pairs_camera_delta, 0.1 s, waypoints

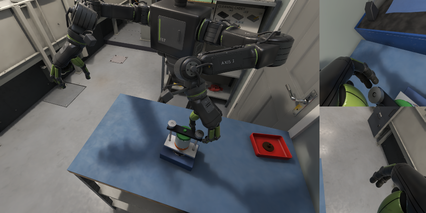R -321 -100 581, -2 67 74, -85 38 -37, 75, tips 15 2 125, 24 92 126, 6 91 126, -10 40 66, -22 39 59. L 135 91 515, -2 68 74, -68 -55 48, 36, tips 15 -21 124, 24 -72 125, 6 -72 125, -10 -40 66, -21 -39 59. Base. Camera 639, 2 -67 -74

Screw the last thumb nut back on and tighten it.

R: position x=+0 y=+0 z=+0 rotation rx=+0.6 ry=+0.0 rz=+0.0 grip=-1 thumb thumb_x=+0 thumb_y=+0 thumb_z=+0 index index_x=+0 index_y=+0 index_z=+0 middle middle_x=+0 middle_y=+1 middle_z=+0 ring ring_x=+0 ring_y=+0 ring_z=+0 little little_x=+0 little_y=+0 little_z=+0 | L: position x=+0 y=+0 z=+1 rotation rx=+0.8 ry=-9.8 rz=-11.6 grip=-1 thumb thumb_x=-1 thumb_y=+0 thumb_z=+0 index index_x=+0 index_y=+1 index_z=+0 middle middle_x=+0 middle_y=+0 middle_z=+0 ring ring_x=+0 ring_y=+0 ring_z=+0 little little_x=+1 little_y=+0 little_z=-1
